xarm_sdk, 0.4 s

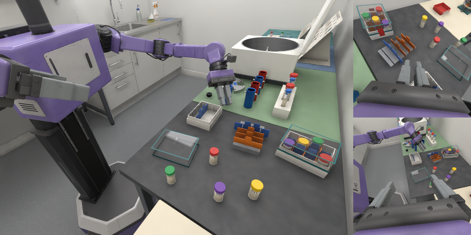R 350 -246 337, 36 74 -57, 91 -40 6, 94. L 655 103 117, 31 -66 -68, -89 -45 2, 16. Camera 643 -482 482, -25 76 -61, 96 26 -6
right.set_servo_cartesian([350.1, -246.1, 337.0, 173.8, -55.1, 71.3])
right.set_gripper_position(850)
left.set_servo_cartesian([655.2, 103.3, 116.9, 178.0, -46.9, -62.0])
left.set_gripper_position(145)

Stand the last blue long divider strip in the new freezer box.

right.set_servo_cartesian([349.9, -246.0, 337.1, 173.8, -55.1, 71.3])
left.set_servo_cartesian([699.9, 87.8, 117.0, 178.9, -46.0, -41.5])
